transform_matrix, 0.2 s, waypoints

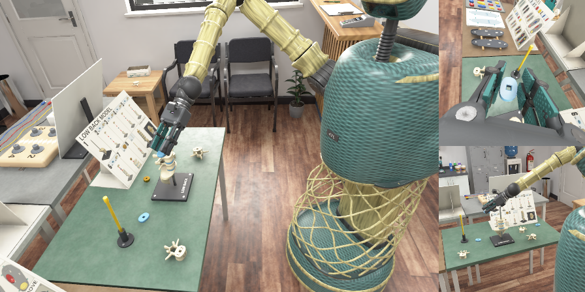R 817 -123 301, 67 48 -56, 58 -81 -1, 31. Base. Camera 885 669 860, -26 -76 -60, -92 38 -8
matrix: 0.459 0.583 0.671 0.817 0.324 -0.813 0.485 -0.123 0.827 -0.005 -0.562 0.301; gripper: 0.031
base: 0.000 0.000 0.000

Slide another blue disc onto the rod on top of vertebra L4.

matrix: 0.409 0.690 0.597 0.806 0.384 -0.724 0.573 -0.157 0.827 -0.006 -0.562 0.330; gripper: 0.018
